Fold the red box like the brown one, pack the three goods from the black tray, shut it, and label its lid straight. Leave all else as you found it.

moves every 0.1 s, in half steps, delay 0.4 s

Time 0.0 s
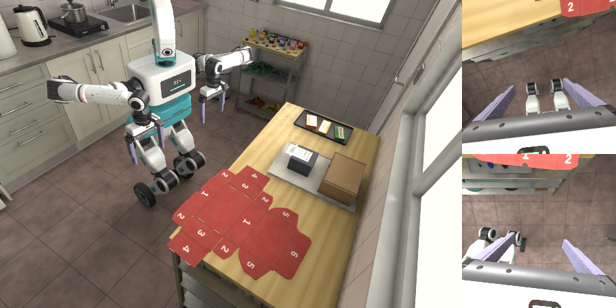C544 R429704451500600500436500423128e355639464 L493699522500600500436500423128e531645586

hold
R500496500 L500496500
R500484500e500484500 L500484500e500484500
R500470500e500468500 L500470500e500468500
R500458500e500458500 L500458500e500458500
R500448500e501454502 L500450500e497454499
R500450500e501456502 L500450500e497456499
R500458500e500460500 L500458500e500460500
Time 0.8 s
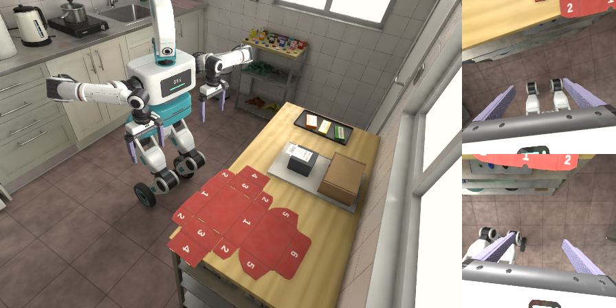C544 R429701451500600500436500423128e355638464 L493697522500600500436500423128e530643586

R500462500e500460500 L500462500e500462500
R500464500e500462500 L500464500e500462500
R500462500e500462500 L500462500e500462500
R500462500e500462500 L500462500e500462500
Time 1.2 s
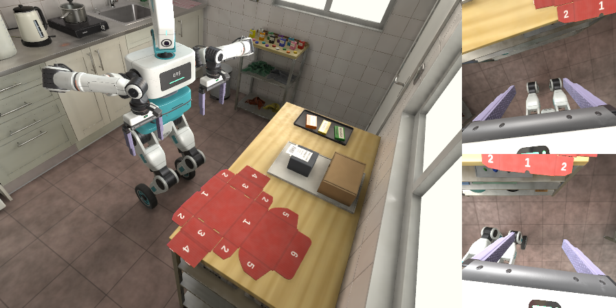C544 R429690451500600500436500423128e355628464 L493686522500600500436500423128e530633586

R500464500e500462500 L500464500e500462500
R500466500e499464498 L500466500e502464499
R500474500e498466497 L500472500e503466501
R500488500
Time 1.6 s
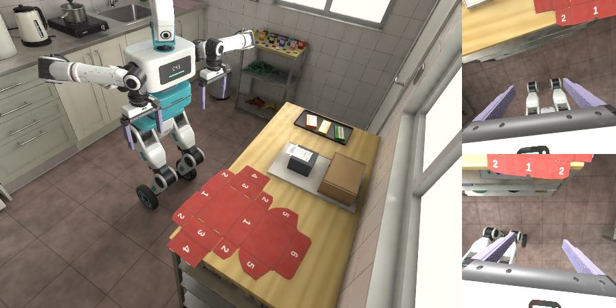C544 R429682451500600500436500423128e355620464 L493677522500600500436500423128e530625586

hold
hold
hold
hold
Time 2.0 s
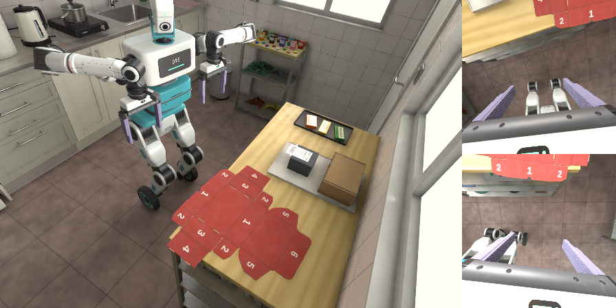C544 R429675451500600500436500423128e355611464 L493671522500600500436500423128e530617586

L500498500
B500500496
B500500488
B500500478
B500500469
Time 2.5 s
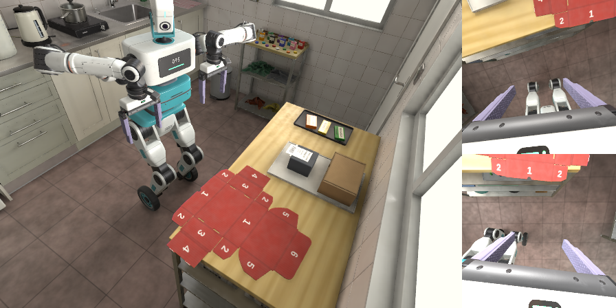C544 R429675451500600500436500423128e355611464 L493671522500600500436500423128e531616586

R497500499 B500500460
B500500451
L497500499 B500500444
B500500437
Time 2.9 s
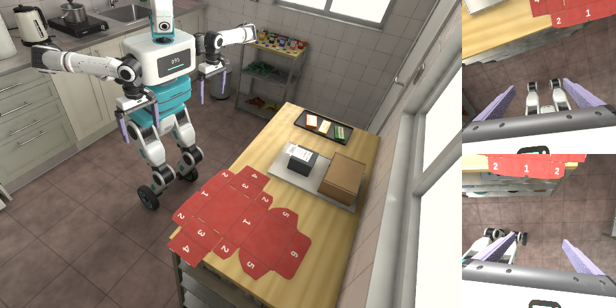C544 R425675451500600500433500425128e351611466 L491671520500600500433500426128e531616582

B500500432
R498500501 B500500428
B500500424
B500500422
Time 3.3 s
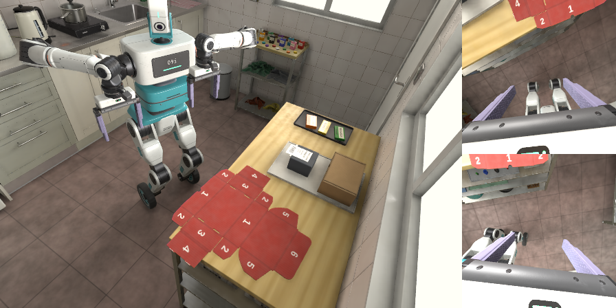C544 R406675451500600500423500436128e335611477 L481671510500600500423500436128e530616565

B500500422
B500500422
R500498500 B500500424
B500500427
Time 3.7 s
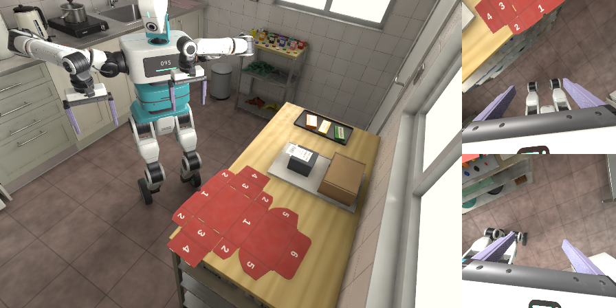C544 R378675457500600500411500455128e315612498 L464671497500600500411500455128e524616541

B500500431
B500500437
B500500444
B500500451
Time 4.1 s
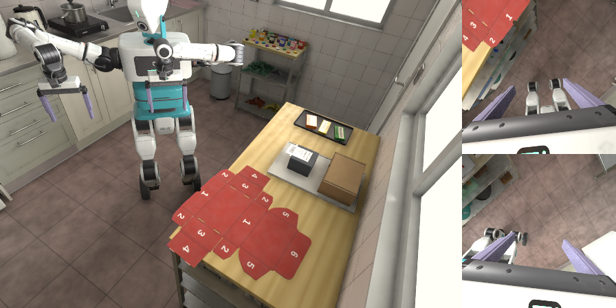C544 R350675470500600500403500477128e299612525 L444671488500600500403500477128e512616516

R502500499 B500500458
B500500467
B500500477
R502500499 L502500499 B500500487
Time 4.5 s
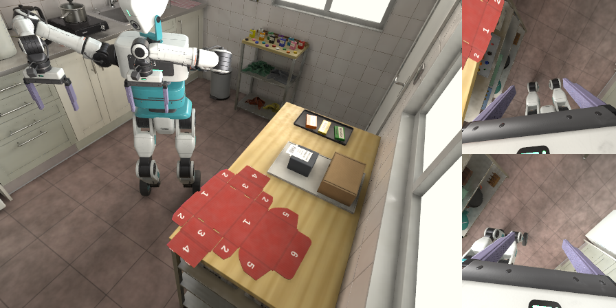C544 R330675486500600500400500497128e291612550 L425671485500600500400500497128e498616499

B501500495
R502500499 L502500499 B506500499
B514500500
B524500500
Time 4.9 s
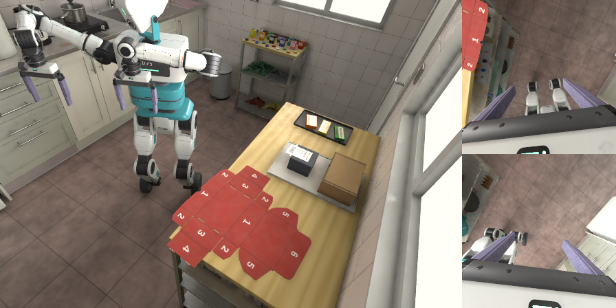C544 R321675496500600500400500508128e288611563 L416671485500600500400500508128e489616491

B533500500
B540500500
B547500500
B553500500
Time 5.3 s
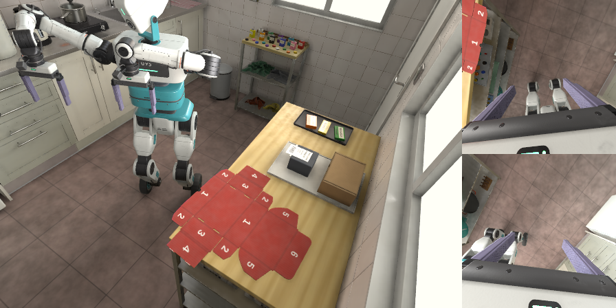C544 R320675494500600500400500509128e288611562 L415671482500600500400500509128e489616487

B559500500
B563500500
B566500500
B567500500
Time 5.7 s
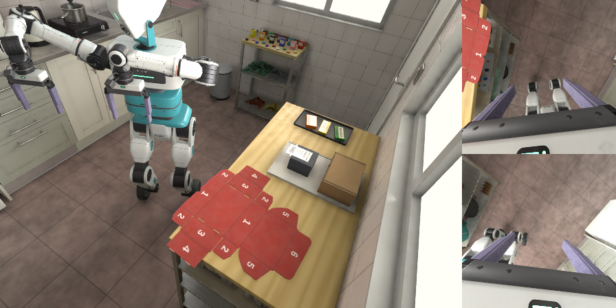C544 R319675477500600500400500508128e287611544 L413671465500600500400500509128e487616470

B567500499
B567500499
B565500500
B562500500
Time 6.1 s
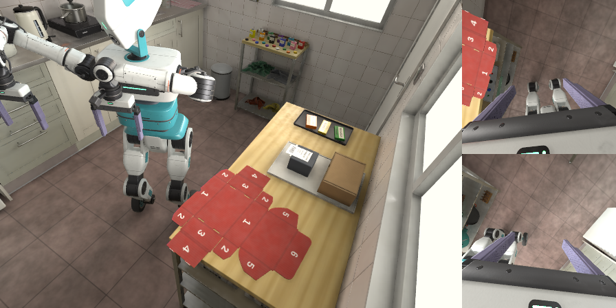C544 R316675449500600500400500508128e284611517 L411671437500600500400500509128e485616443

B558500500
B552500500
B546500500
B539500500
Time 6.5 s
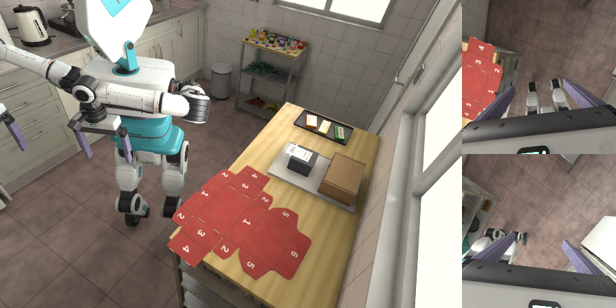C544 R314675419500600500400500509128e282611487 L408671407500600500400500509128e482616413

B531500500
B523500500
B514500500
B506500500
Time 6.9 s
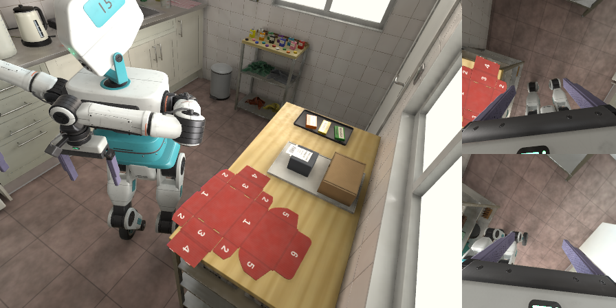C544 R312675395500600500400500509128e280611463 L406671383500600500400500509128e480616389

B501500504
B499500513
B499500522
L502500499 B500500531
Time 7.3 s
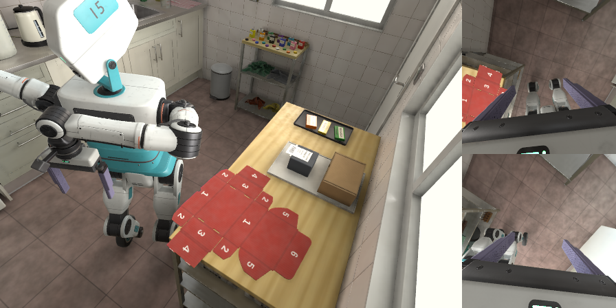C544 R311675384500600500400500509128e279611452 L405671372500600500400500509128e479616378

R502500499 B501500539
B501500547
L503500501 B500500554
R502500499 B500500561
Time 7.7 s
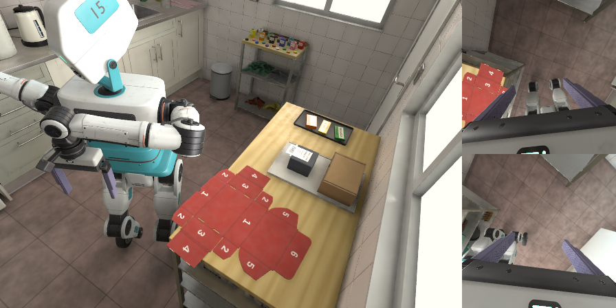C544 R314675381500600500400500505128e279611448 L408671373500600500400500505128e482616381

B500500567
B500500571
B500500574
R500498500 B500500577
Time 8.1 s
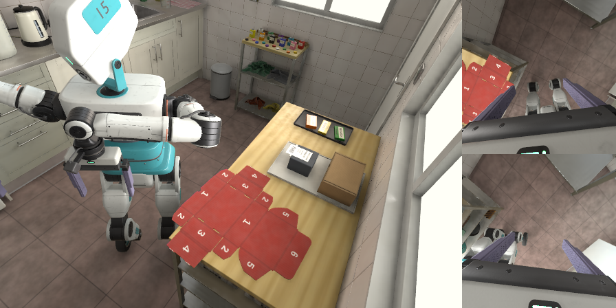C544 R327675368500600500400500491128e283611430 L422671374500600500400500491128e494616392

B500500579
B500500580
B500500579
B500500578
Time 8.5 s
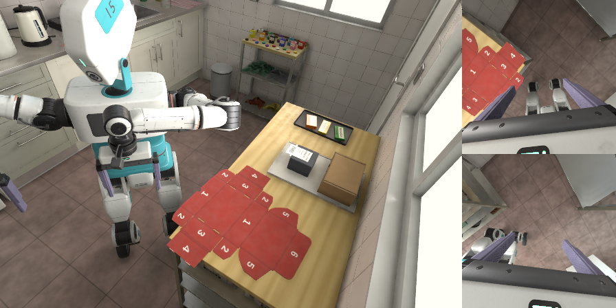C544 R350675353500600500405500469128e294611403 L442671379500600500405500470128e508616412

B500500575
B500500571
L500500500 B500500567
B500500562
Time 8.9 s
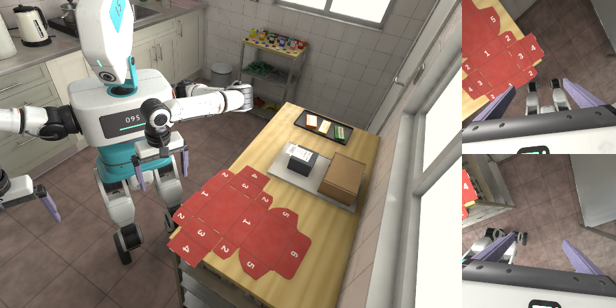C544 R380675342500600500415500447128e313610377 L462671390500600500415500447128e518616438

B500500556
B500500549
B500500541
L499500498 B500500532
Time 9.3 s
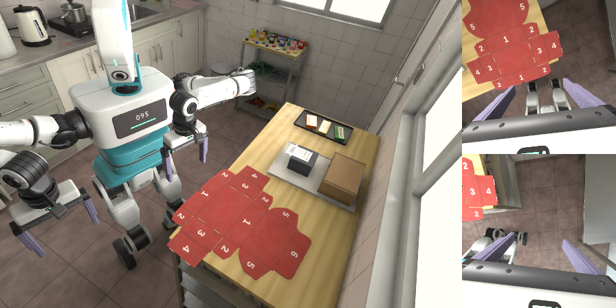C544 R408675339500600500429500429128e335610358 L478671404500600500429500430128e521616464

R497500499 B500500524
B500500515
B500500507
hold
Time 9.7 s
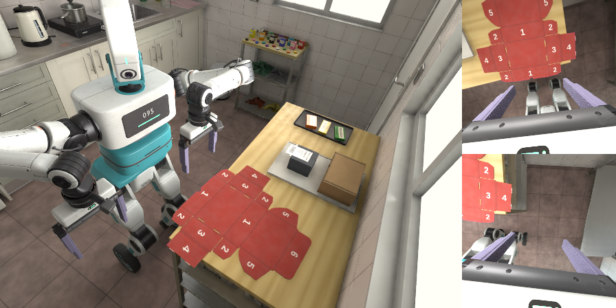C544 R428675340500600500441500419128e353610348 L486671415500600500441500419128e520616481

hold
L521510506500500500460
L545520511500500500460
L577534519500498500460
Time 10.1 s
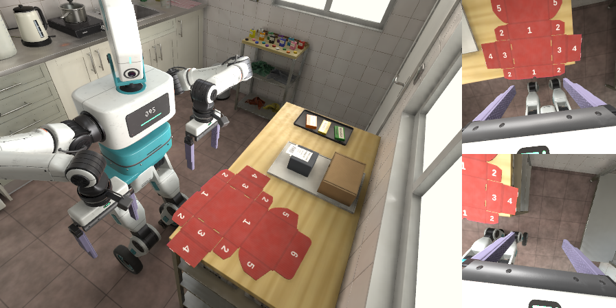C544 R434675341500600500445500416128e359611346 L489671419500600500445500416128e519616487

L602544524
L611552527500498500460
L614554528500498500460
L617552528500498500460
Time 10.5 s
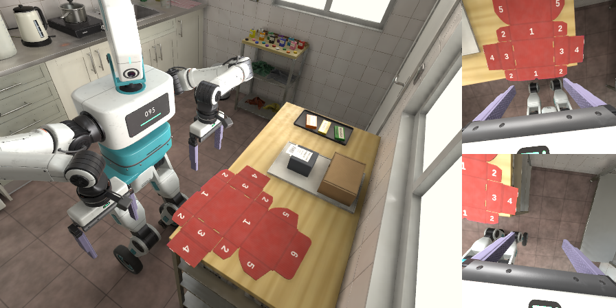C544 R434675341500600500445500416128e359611346 L494673420500600500445500416128e521618489

L617552528501498497460e510528534
L611556527501498497465e508528526
L608560525499498498500e507530517
L599574523499498498500
